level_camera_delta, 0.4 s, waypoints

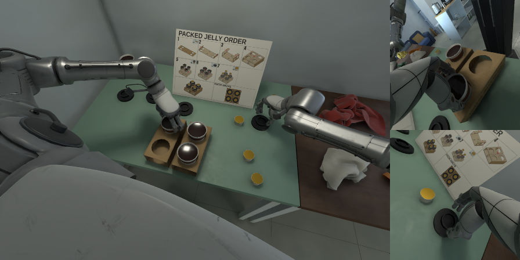R 308 616 465, 0 100 0, -28 0 96, 56, tips 13 15 134, 25 87 136, 7 87 135, -11 43 72. L -105 586 410, 0 100 0, -73 0 68, 68, tips 12 -8 134, 26 -92 135, 7 -93 135, -12 -46 60. Base. Head 28 57. Camera 666, 0 84 54, 100 0 0

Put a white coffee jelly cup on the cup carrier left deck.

R500500500500500500499t500500500i500500500m500500500r500501500 L500497501500500500507t500505500i500496500m500496500 B500500500
